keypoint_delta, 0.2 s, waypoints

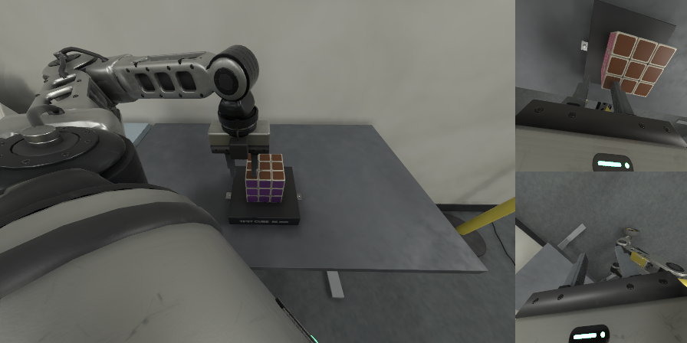R 441 236 -103, 0 100 0, -43 0 -90, 51. L -33 295 277, 0 100 0, 100 0 -1, 38. Base. Head 46 47. Camera 1247, 0 73 68, 100 0 0

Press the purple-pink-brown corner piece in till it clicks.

R500500500 L494509500500500500500500500 B500500500
